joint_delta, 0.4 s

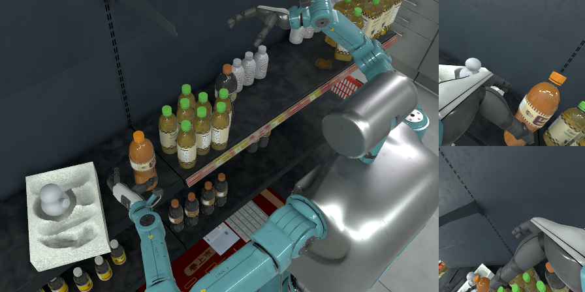R joints 86 41 -47 104 -104 58 -86, 513 -65 468, 8 94 -34, 100 -9 0, 96, tips 15 -12 123, 21 106 124, 4 106 125. L joints -5 82 -14 114 -10 -14 162, 502 363 157, 58 -72 -37, -79 -62 -4, 96, tips 15 12 123, 21 -106 124, 4 -107 125. Torso joints 485. Camera -168 674 1197, 45 -44 -78, -67 -75 4

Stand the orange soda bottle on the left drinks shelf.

R499500500500499500500500t500500500i500499500m500500500 L124498886511527546481500t500500500i500500500m500500500
